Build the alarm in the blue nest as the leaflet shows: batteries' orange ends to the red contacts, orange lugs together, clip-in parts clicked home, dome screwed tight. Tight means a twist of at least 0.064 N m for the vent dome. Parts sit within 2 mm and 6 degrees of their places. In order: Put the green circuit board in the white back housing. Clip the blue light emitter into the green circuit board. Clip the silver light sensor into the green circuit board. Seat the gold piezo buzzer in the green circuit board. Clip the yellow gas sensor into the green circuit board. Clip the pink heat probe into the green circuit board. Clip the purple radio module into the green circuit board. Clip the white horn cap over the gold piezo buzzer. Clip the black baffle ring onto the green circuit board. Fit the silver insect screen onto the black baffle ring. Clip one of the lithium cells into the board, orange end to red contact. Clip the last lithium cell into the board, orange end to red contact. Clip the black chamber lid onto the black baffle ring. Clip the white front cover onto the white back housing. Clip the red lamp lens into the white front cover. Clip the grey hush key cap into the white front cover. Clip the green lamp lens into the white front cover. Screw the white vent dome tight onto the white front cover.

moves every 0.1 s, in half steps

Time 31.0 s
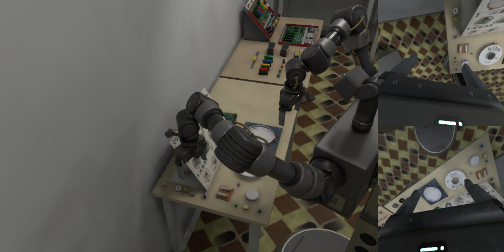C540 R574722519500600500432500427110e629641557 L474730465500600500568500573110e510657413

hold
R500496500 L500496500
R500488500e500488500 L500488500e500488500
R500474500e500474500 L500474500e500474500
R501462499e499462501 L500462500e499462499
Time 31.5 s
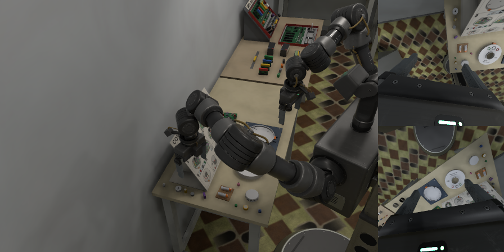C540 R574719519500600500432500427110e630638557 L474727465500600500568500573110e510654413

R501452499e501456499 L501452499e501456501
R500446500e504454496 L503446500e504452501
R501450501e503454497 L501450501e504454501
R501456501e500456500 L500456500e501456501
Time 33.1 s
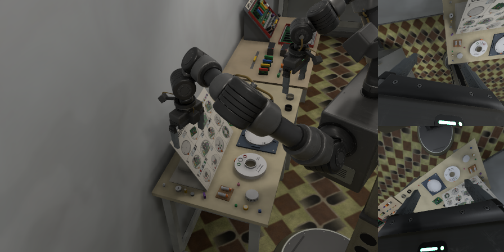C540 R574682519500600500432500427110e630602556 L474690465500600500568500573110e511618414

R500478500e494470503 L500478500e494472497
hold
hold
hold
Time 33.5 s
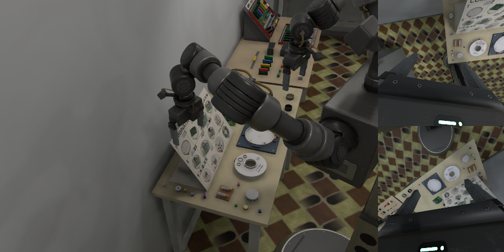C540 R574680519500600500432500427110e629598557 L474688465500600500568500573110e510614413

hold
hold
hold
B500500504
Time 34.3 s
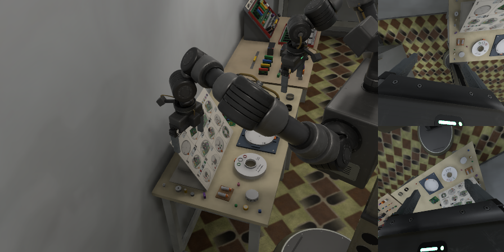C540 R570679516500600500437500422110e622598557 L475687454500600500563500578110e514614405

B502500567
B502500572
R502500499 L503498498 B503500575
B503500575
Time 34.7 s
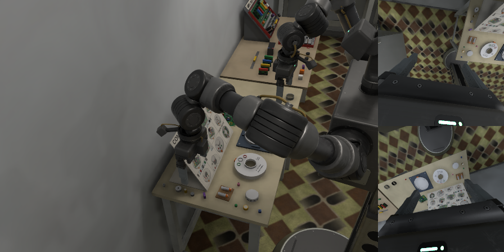C540 R560679502500600500454500411110e603598553 L480687422500600500546500589110e528614382

B502500571
B502500565
B502500554
B502500542
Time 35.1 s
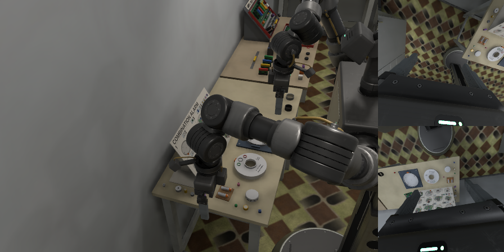C540 R554679488500600500472500404110e587598546 L490687394500600500528500596110e545614364

L499500504 B501500527
L498498507 B500500512
R500500506 L498498507
hold
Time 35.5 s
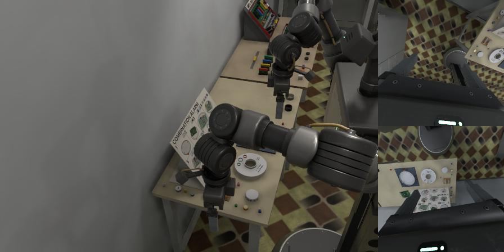C540 R553679484500600500477500403110e582598544 L493687388500600500523500597110e550614360

hold
hold
hold
hold
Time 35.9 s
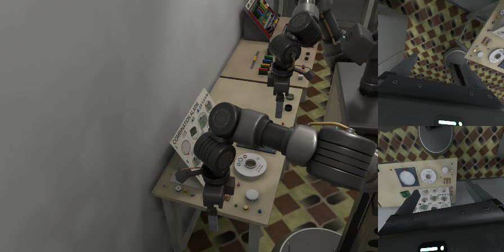C540 R553680484500600500477500403110e583598544 L493687388500600500523500597110e550614360

L500500498500502500500
L499502496502506501500
L499504490505512503500
L498508484507516504500
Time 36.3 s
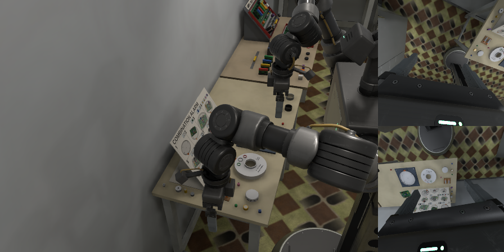C540 R553680485500600500477500403110e583598544 L493688387499600502527499596110e551615359

L497512478510522508500
L496516476511526510500
L496518476511532512500
L498522476514536513500e529528449
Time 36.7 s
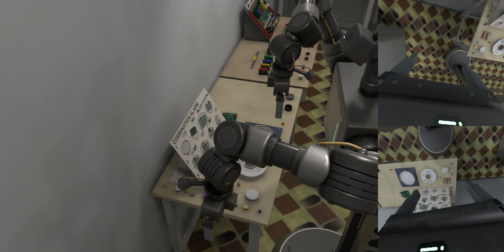C540 R553679484500600500477500403110e583598544 L492691382494599509544494589110e554620350

L497526478517542516500e533536444
L495530479518546520500e532546438
L494534483517550525500e531556436
L493538489518552531500e533566434
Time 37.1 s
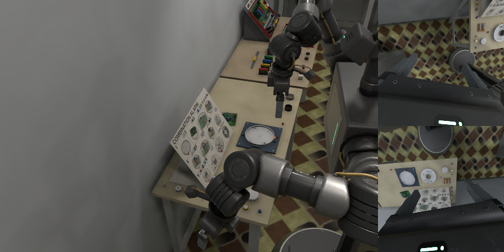C540 R553679485500600500477500403110e583598544 L491697378486596524571493570110e561628338

L494542500519554534500e533576436
L492544508520558540500e533588436
L492548517519556545500e530600441
L494558518521546542500e528612446
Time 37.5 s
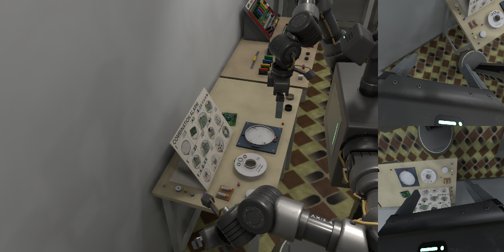C540 R553679485500600500477500403110e583598544 L490706379475586545593508536110e567646325

L501580512521524528500e523622453
L510602506520502507500e515628463
L519616512519488487500
L524622529517484477500e491614490
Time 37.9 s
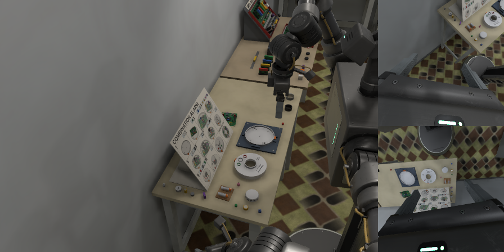C540 R553679484500600500477500403110e583598544 L491726381471576559594511531110e570671318

L527620551516488473500e482608502
L531618575514494472500e468608514
L530604595510500475500e453598526
L536602611506506476500e441594537
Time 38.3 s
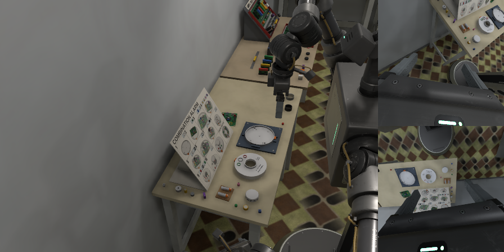C540 R553679484500600500477500403110e583598544 L497749395482574565593491536110e564693320

L539590620504512476500e432582548
L540578626499516480500e423568556
L544566625496520483500e416556567
L547556620491524488500e413542573
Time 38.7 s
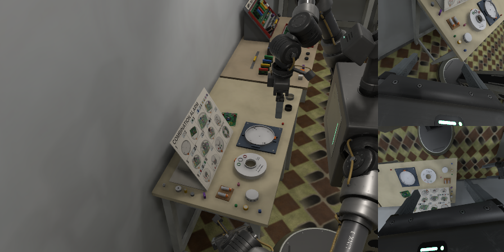C540 R553680484500600500477500403110e583598544 L505766421500575566594477526110e549707332

L549546611487528491500e410524578
L548540599482528494500e411510582
L543536582479528499500e414498586
L539530564478528502500e422486584
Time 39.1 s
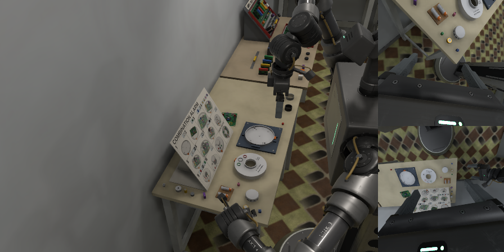C540 R553679485500600500477500403110e583598544 L515775441516581556596474510110e531711348

L533526549475528506500e426474583
L527524532473526509500e434466581
L517520518472524511500e440458579
L508516506472522513500e449454575
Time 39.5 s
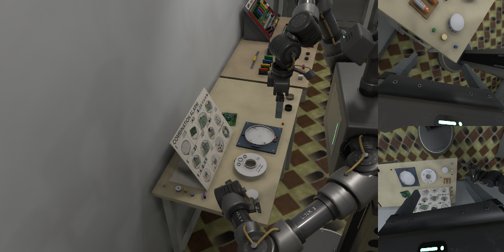C540 R553679485500600500477500403110e583598544 L520780449520591537598480496110e517704365

L500514498473522515500e456454571
L494510491475520517500e463450565
L486506485475516517500e469450557
L483502482477514516500e474450554
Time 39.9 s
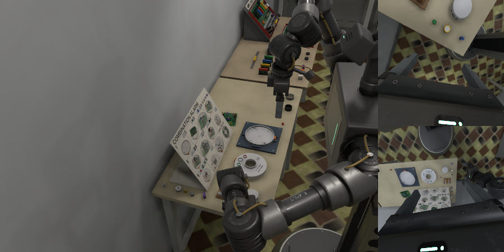C540 R553680485500600500477500403110e583598544 L519783447513598517598490485110e509694378

L481498480479512516500e481458546
L481496480483510515500e486464536
L483496482486508512500e491470529
L486496485488506509500e492474525
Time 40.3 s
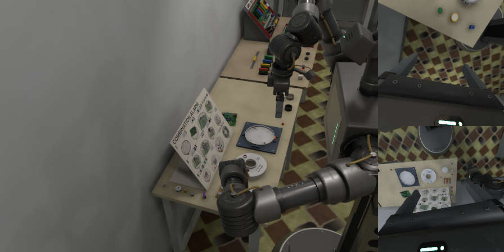C540 R553679485500600500477500403110e582598544 L515782443504600505598498479110e506687386

L489498490491504506500e494480524
L493498496495502503500
hold
L500500498
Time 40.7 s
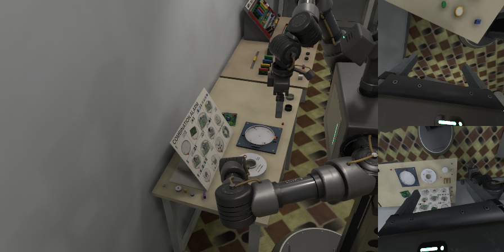C540 R553679485500600500477500403110e583598544 L513782442500600500597500477110e505684389

hold
hold
hold
R500506508500508500494
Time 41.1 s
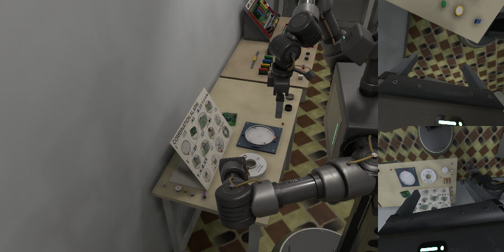C540 R553679484500600500477500403110e583598544 L513782442500600500597500477110e505684389

R501514518500516500500
R501528537500532500500
R501540551500546500500
R499552570500562500500
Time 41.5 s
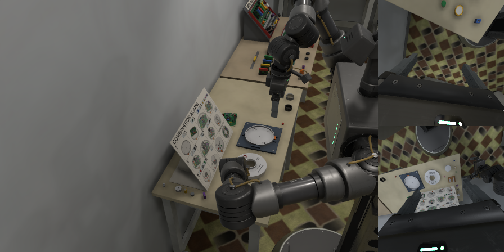C540 R553685491500600500457500410104e580601551 L513782442500600500597500477110e505684389

R499558579500570500500
R501564584500576500500e485532572
R503566584500578500500e489532569
R502564582500576500500
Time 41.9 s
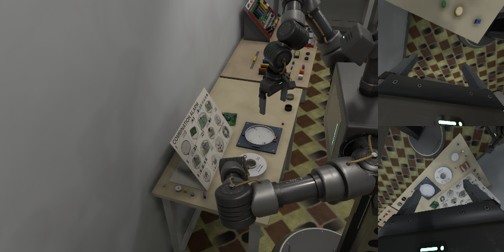C540 R553698508500600500418500443104e576608565 L513782442500600500597500477110e505684389

R500564582500576500500
R501564584500576500500
R501564584500576500500e502540564
R501564584502578500500
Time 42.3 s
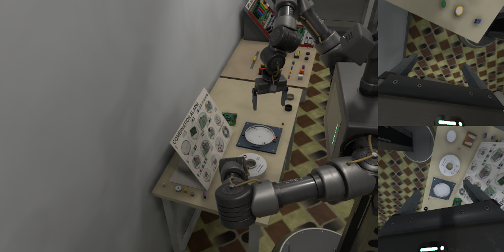C540 R553711525500600499400500494104e575617580 L513782442500600500597500477110e505684389

R502562582502576500500
R500564582500576502500
R500566582500576502500
R501564584500576500500e517554560
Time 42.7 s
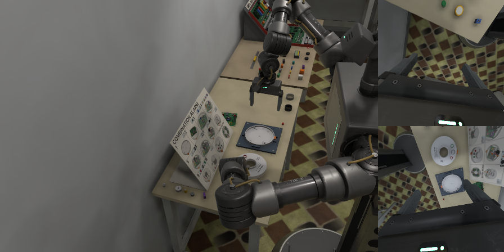C540 R553724542500600499412500547104e576628593 L513782442500600500597500477110e505684389

R500564582502576500500e519550557
R500564582502576500500e521560559
R500564582500576500500e527578567
R501564584500576502500e536580567
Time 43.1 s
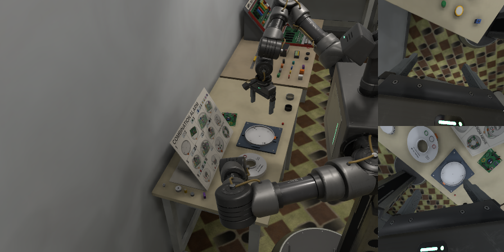C540 R553738559500600499449501586104e581641606 L513782442500600500597500477110e505684389

R501564584502576501500
R500564582502576500500
R500564581500578500500e545574548
R496564582500576502500e546572542
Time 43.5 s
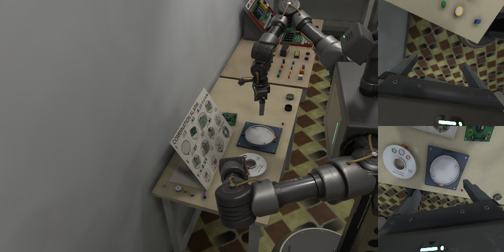C540 R553751576500600499502501600104e589655617 L513782442500600500597500477110e505684389

R492564582502576501500
R483564581502576501500e524558521
R474564577500576500500e514560515
R463564573500576500500
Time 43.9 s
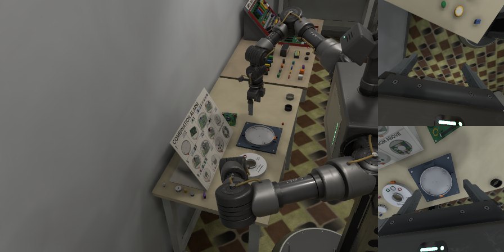C540 R550764592500600500553500585104e595668622 L513782442500600500597500477110e505684389

R454564571500576502500
R443562568500574502500
R436562566500574502500
R429562563500574502500
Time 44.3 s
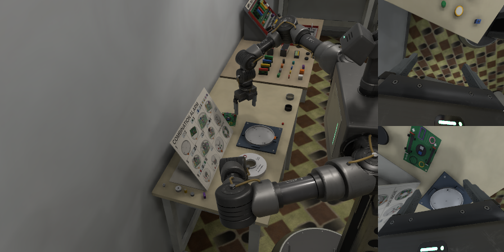C540 R540778607501600500589500545104e590677621 L513782442500600500597500477110e505684389

R428558559500572502500
R431554554500566502500
R439546544500556502500
R449538536502546501500
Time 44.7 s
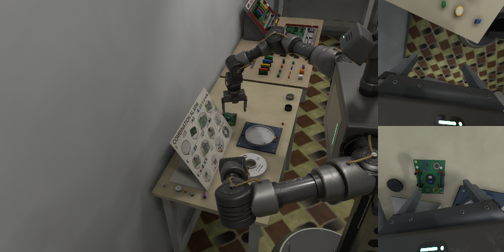C540 R527789619500600499600500499104e579687615 L513782442500600500597500477110e505684389

R459528527500536502500
R471518518500524502500
R482510511500514502500
hold
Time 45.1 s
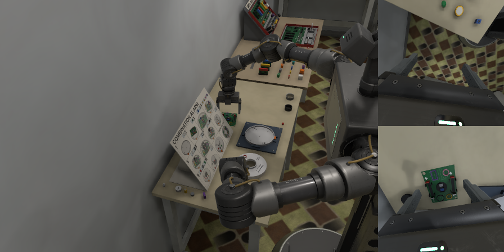C540 R521794623500600500598500480104e573692610 L513782442500600500597500477110e505684389

R496500501
hold
R500500500
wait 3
R500504494
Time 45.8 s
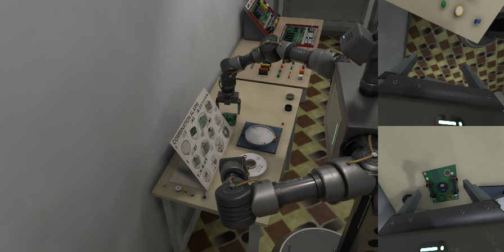C540 R521794623499600500598500479104e572692610 L513782442500600500597500477110e505684389

R499510486
R497522480500502498500
R497530478
R499532486
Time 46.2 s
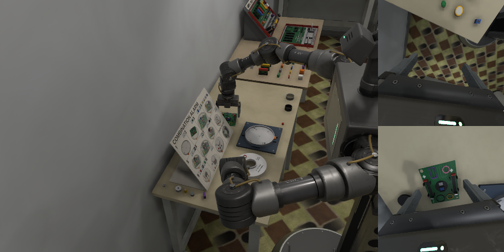C540 R520798620500600500598499479104e571695609 L513782442500600500597500477110e505684389

R499524494
R500518500
R500512500
R500508500
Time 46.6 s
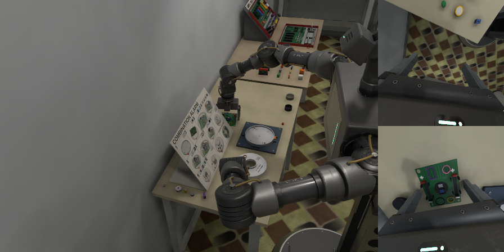C540 R520802620500600500598500479104e570698607 L513782442500600500597500477110e505684389

R500506498
hold
hold
R500502500
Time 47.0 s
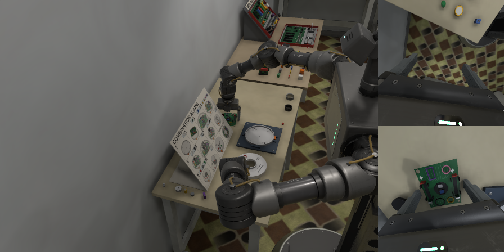C540 R520803619500600500598500478104e570698607 L513782442500600500597500477110e505684389

R500500500e493492498
Re495490497
hold
hold
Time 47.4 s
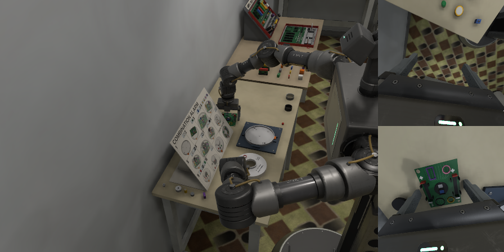C540 R520803619500600500598500478104e570697607 L513782442500600500597500477110e505684389

R500498500500500500474
hold
R500500500
hold
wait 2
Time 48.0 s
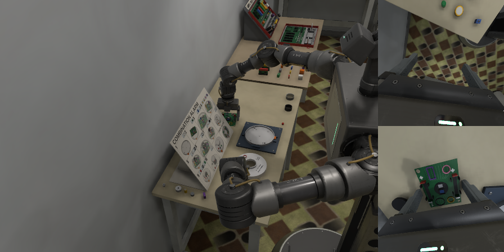C540 R520803619500600500598500478090e570697607 L513782442500600500597500477110e505684389

hold
hold
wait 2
R502488500
R506476499
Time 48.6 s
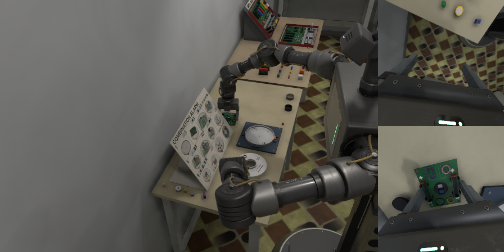C540 R520801619500600500598500478087e570697607 L513782442500600500597500477110e505684389

R520460497
R542454494500502500500
R570464484500506500500
R592478471500508500500
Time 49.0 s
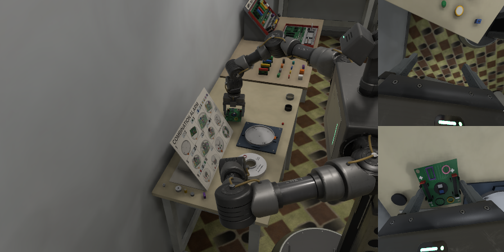C540 R531794617500600501597500476087e579690615 L513782442501600500597500477110e505684389

R593490450500508498500
R579490429498510499500
R564490412498510499500
R553490400500510498500
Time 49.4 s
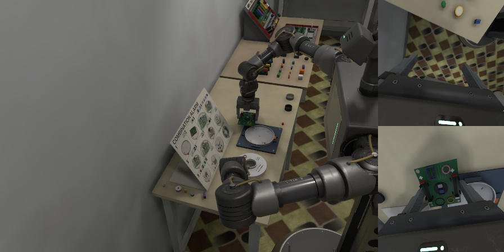C540 R546792602500600500595500469087e592688622 L513782442500600500597500477110e505684389

R544490398500510498500e493498498
R540492397500510500500
R536492404498510500500
R530496414498508499500
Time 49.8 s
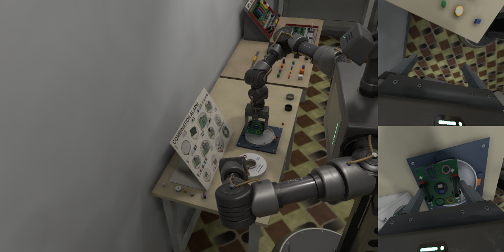C540 R554790582499600500593501463087e590689621 L513782442500600500597500477110e505684389

R524506432500506498500
R518516450
R510518473500502500500
R505516488
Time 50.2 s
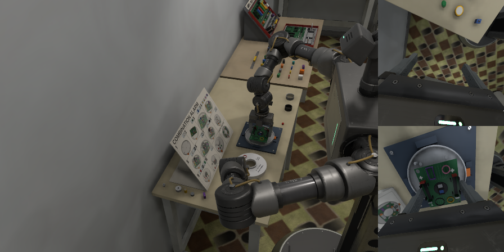C540 R557793573500600500592500460087e585692618 L513782442500600500597500477110e505684389

R501510498
hold
R500500500
R500500500
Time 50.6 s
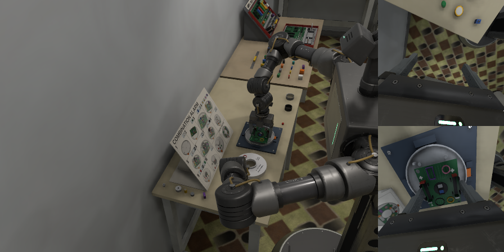C540 R557794573500600500592500460087e585693618 L513782442500600500597500477110e505684389

hold
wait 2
R500500508
R498500515500498500500
R497500519
